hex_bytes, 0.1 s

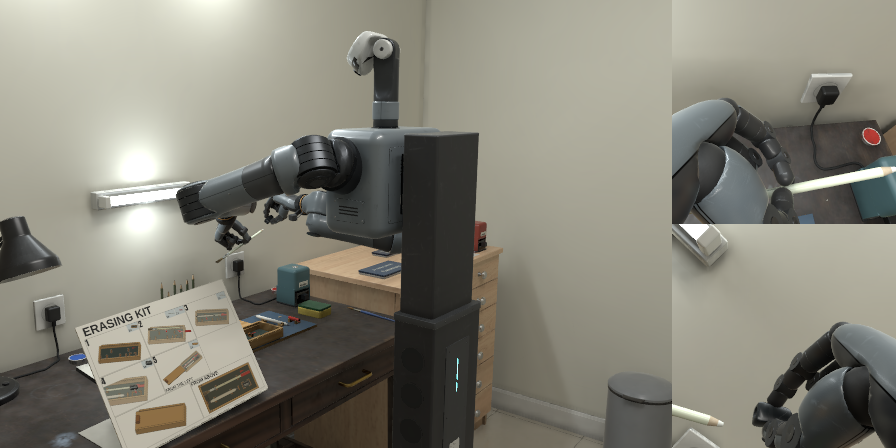R -207 375 2095, -48 70 53, -56 -71 43, 2, tips 18 33 123, 24 58 125, 6 45 63, -14 43 57. L -285 448 2014, 59 71 37, 77 -36 -53, 0, tips 17 -35 108, 24 -52 110, 6 -45 63, -14 -43 57. Base. Camera 696, 0 19 98, 100 0 0

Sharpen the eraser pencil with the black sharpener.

8217FE801800800800FE77F18037FE800800800800800800800800800800800800800800800FEA7F382680D8007DA81A8008008007FE7FA7F2800800800
